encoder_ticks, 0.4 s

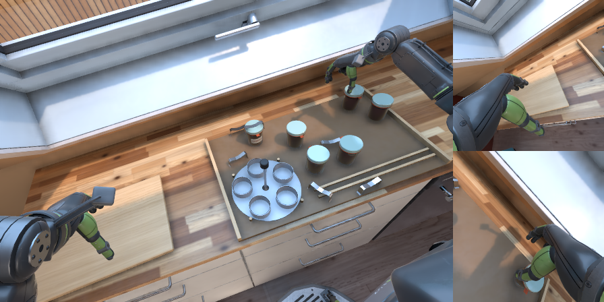R joints 77 62 -55 63 78 -70 -6, 590 -510 148, 3 2 -100, 100 3 3, 75, tips 15 2 124, 24 92 126, 6 92 125, -10 40 66, -21 39 59. L joints 106 66 -66 104 83 -96 35, 463 336 306, 0 0 -100, -100 0 0, 96, tips 15 12 123, 21 -106 124, 4 -106 125, -13 -107 122, -28 -104 102. Torso joints 434. Base. Camera 149 156 720, 60 -23 -77, -53 -84 -16
2929,2756,1421,2759,2937,1255,1985,75,15,2,124,24,92,126,6,92,125,-10,40,66,-21,39,59,3258,2804,1293,3227,2995,951,2448,96,15,12,123,21,-106,124,4,-106,125,-13,-107,122,-28,-104,102,434,0,0,2048

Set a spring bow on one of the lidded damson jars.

2951,2681,1366,2864,2842,1249,2248,75,15,2,124,24,92,125,6,92,125,-10,40,65,-21,39,59,3258,2805,1293,3228,2995,951,2448,96,15,12,123,21,-106,124,4,-106,125,-13,-107,122,-28,-104,102,434,0,0,2048
